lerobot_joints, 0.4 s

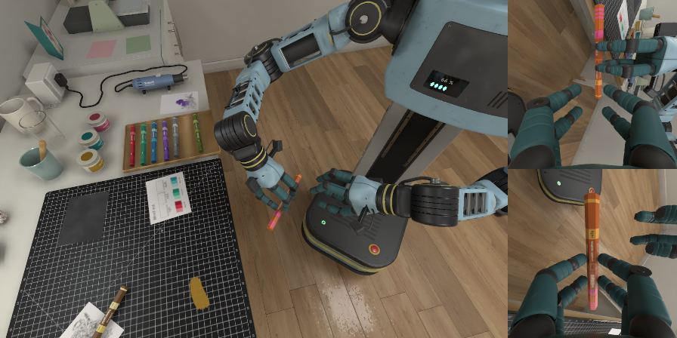R joints 16 56 -17 108 89 -87 -66, 422 -237 827, -2 54 -84, -4 84 54, 14, tips 19 -15 131, 19 15 131, -19 15 131, -19 -15 131. L joints 11 -5 -37 107 -137 80 -43, 364 -163 855, 0 -82 -57, 0 -57 82, 29, tips 19 23 131, 19 -23 131, -19 -23 131, -19 23 131. Torso joints 629. Camera 691 -136 1378, -47 -32 -82, -54 84 -2
{"right_j1.pos": 15.7, "right_j2.pos": 55.9, "right_j3.pos": -17.0, "right_j4.pos": 107.8, "right_j5.pos": 88.9, "right_j6.pos": -87.2, "right_j7.pos": -65.7, "right_grip.pos": 12, "right_thumb_x.pos": 18.6, "right_thumb_y.pos": -14.6, "right_thumb_z.pos": 130.8, "right_index_x.pos": 18.6, "right_index_y.pos": 15.2, "right_index_z.pos": 130.8, "right_middle_x.pos": -18.6, "right_middle_y.pos": 15.0, "right_middle_z.pos": 130.8, "right_ring_x.pos": -18.6, "right_ring_y.pos": -14.6, "right_ring_z.pos": 130.9, "left_j1.pos": 11.5, "left_j2.pos": -5.2, "left_j3.pos": -37.4, "left_j4.pos": 107.3, "left_j5.pos": -136.6, "left_j6.pos": 80.3, "left_j7.pos": -43.3, "left_grip.pos": 26, "left_thumb_x.pos": 18.6, "left_thumb_y.pos": 22.6, "left_thumb_z.pos": 131.3, "left_index_x.pos": 18.6, "left_index_y.pos": -22.6, "left_index_z.pos": 131.1, "left_middle_x.pos": -18.6, "left_middle_y.pos": -22.6, "left_middle_z.pos": 131.1, "left_ring_x.pos": -18.6, "left_ring_y.pos": 22.6, "left_ring_z.pos": 131.1, "t1.pos": 629.5}

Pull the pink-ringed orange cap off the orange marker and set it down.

{"right_j1.pos": 17.3, "right_j2.pos": 53.0, "right_j3.pos": -18.7, "right_j4.pos": 107.8, "right_j5.pos": 87.9, "right_j6.pos": -86.1, "right_j7.pos": -62.0, "right_grip.pos": 0, "right_thumb_x.pos": 18.6, "right_thumb_y.pos": -13.1, "right_thumb_z.pos": 130.3, "right_index_x.pos": 18.6, "right_index_y.pos": 11.8, "right_index_z.pos": 130.1, "right_middle_x.pos": -18.6, "right_middle_y.pos": 12.5, "right_middle_z.pos": 130.1, "right_ring_x.pos": -18.6, "right_ring_y.pos": -11.8, "right_ring_z.pos": 130.9, "left_j1.pos": 11.5, "left_j2.pos": -5.2, "left_j3.pos": -37.4, "left_j4.pos": 107.3, "left_j5.pos": -136.5, "left_j6.pos": 80.3, "left_j7.pos": -43.3, "left_grip.pos": 26, "left_thumb_x.pos": 18.6, "left_thumb_y.pos": 22.8, "left_thumb_z.pos": 131.3, "left_index_x.pos": 18.6, "left_index_y.pos": -22.5, "left_index_z.pos": 131.5, "left_middle_x.pos": -18.6, "left_middle_y.pos": -22.5, "left_middle_z.pos": 131.5, "left_ring_x.pos": -18.6, "left_ring_y.pos": 22.6, "left_ring_z.pos": 131.0, "t1.pos": 629.5}
